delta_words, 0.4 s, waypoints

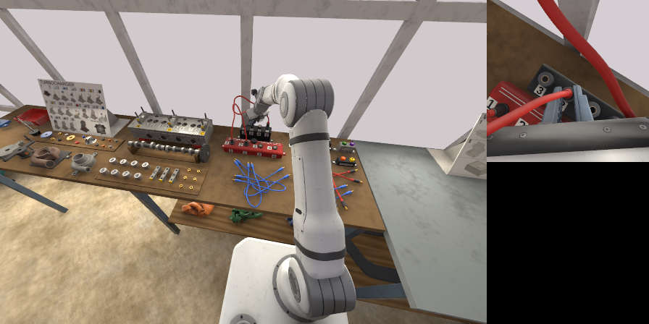R 52 550 760, -21 89 41, 89 0 46, 15. Base. Head 10 50. Camera 673, 0 76 65, 100 0 0

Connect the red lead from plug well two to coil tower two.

R left 1 down 23 away 1 tipaway 0 close 15 B500500500 E500500
